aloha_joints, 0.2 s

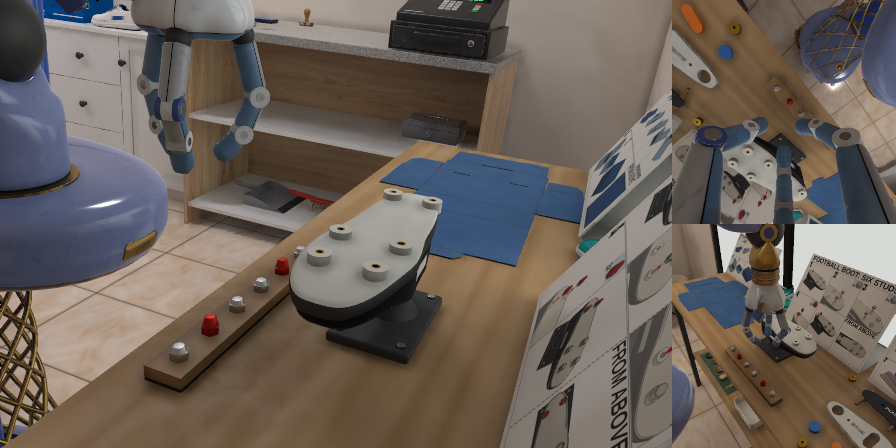R joints -13 6 -31 114 4 62 -128, 408 -104 212, -1 1 -100, -31 95 1, 35, tips 0 -29 147, 20 12 147, -20 12 147. Torso joints 494. Base. Camera 703 -518 356, -34 86 -38, 91 40 8
[-0.221, 0.101, -0.545, 1.984, 0.062, 1.086, -2.236, 0.24, 0.000, -0.029, 0.147, 0.020, 0.012, 0.147, -0.020, 0.012, 0.147, 0.494, 0.000, 0.000, 0.000]

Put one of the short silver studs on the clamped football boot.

[-0.182, 0.155, -0.547, 2.031, 0.094, 0.987, -2.339, 0.18, 0.000, -0.023, 0.145, 0.013, 0.008, 0.144, -0.013, 0.008, 0.144, 0.494, 0.000, 0.000, 0.000]
